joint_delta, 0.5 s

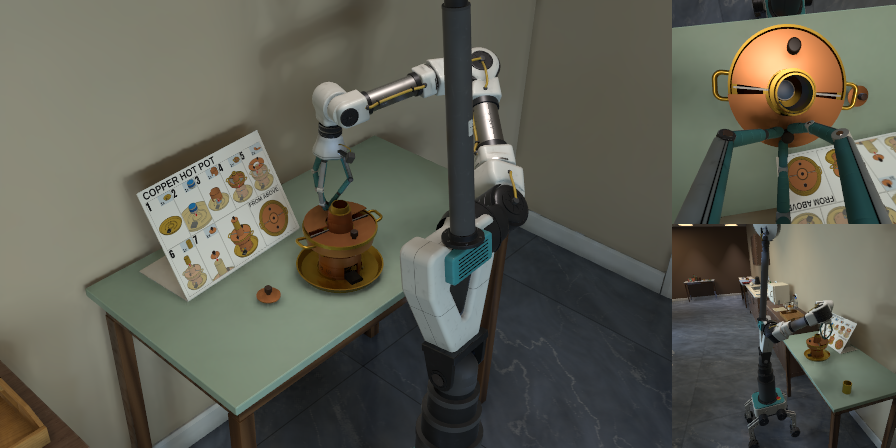R joints 137 41 -113 119 119 -78 17, 520 -123 170, -1 7 -100, 62 78 5, 11, tips 0 -7 198, 12 5 199, -14 6 198. Torso joints 250. Base. Camera -800 1259 1449, 56 -60 -58, -73 -68 0

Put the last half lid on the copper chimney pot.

R502518485526485533511502t500499500i501501500m499501500 T498 B500500500
